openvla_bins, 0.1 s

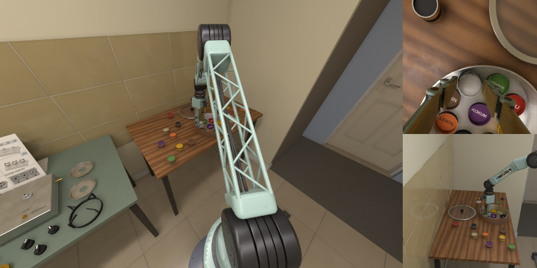R -12 -117 1223, 0 76 66, 56 -54 63, 61. Base. Camera 769, 0 -76 -65

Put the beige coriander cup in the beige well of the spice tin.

128 126 126 128 128 128 102 128 128 128
